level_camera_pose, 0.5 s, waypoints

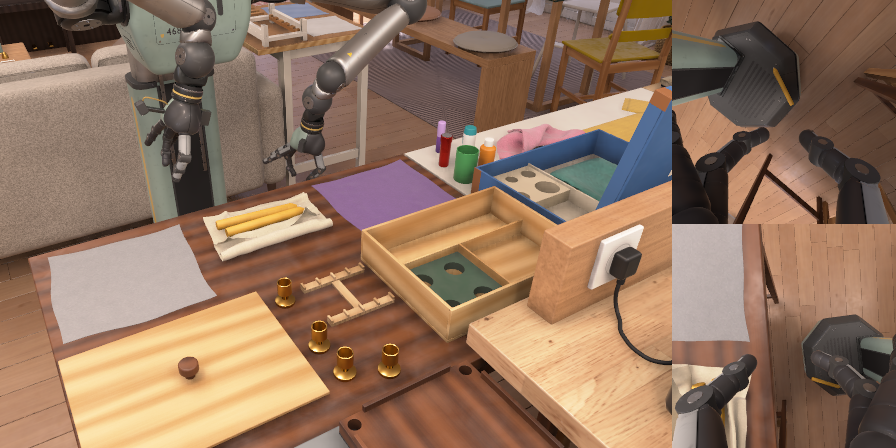R -346 600 1132, -30 94 -18, -50 0 86, 56, tips 0 -38 145, 23 102 129, 0 36 146, -23 102 129. L -92 800 1462, -20 98 9, 90 22 -38, 30, tips 0 25 145, 23 -102 129, 0 -23 146, -23 -103 129. Base. Camera 1505, 0 55 84, 100 0 0
R413650533470594482450500586056t500500500i500500500m500500500r500500500 L477700616480598509590522462030t500500500i500500500m500500500r500500500 B500500500

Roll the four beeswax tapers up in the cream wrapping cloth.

R413650533470594482450500586057 L458743618494600500600506503031t500501500m500499500
